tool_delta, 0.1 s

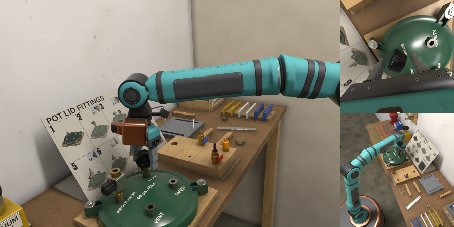R -113 435 708, -1 100 0, 74 1 -67, 69. Camera 1429, -3 37 93, 100 8 0

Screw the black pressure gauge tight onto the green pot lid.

R500500501499500437500
